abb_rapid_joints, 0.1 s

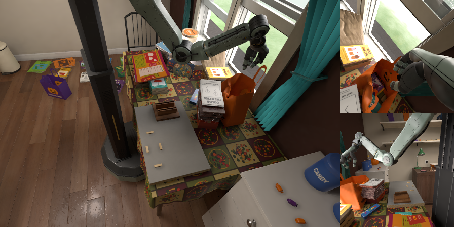R joints 41 36 92 27 -103 -40, 614 -336 1145, -3 -2 -100, 98 18 -3, 36, tips 19 29 149, 31 83 150, 8 83 150, -13 48 79. Torso joints 789. Base. Camera -168 -863 1655, 34 56 -75, 89 -44 8
MoveAbsJ [41.4,36.4,91.6,27.3,-102.6,-40.0], vmax, fine, tool0;
g_MoveTo 35.6;
Set_thumb [19.4,28.6,148.6];
Set_index [30.7,83.5,150.0];
Set_middle [7.9,83.2,149.6];
Set_ring [-13.4,48.2,79.3];
Set_torso [789.0];
Set_base [0.0,0.0,0.0];

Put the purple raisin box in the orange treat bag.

MoveAbsJ [44.7,36.4,101.1,29.6,-106.8,-32.1], vmax, fine, tool0;
g_MoveTo 50.0;
Set_thumb [19.4,20.6,148.6];
Set_index [30.7,91.5,150.0];
Set_middle [7.8,92.2,149.6];
Set_ring [-13.4,47.7,78.8];
Set_base [0.1,0.0,0.0];
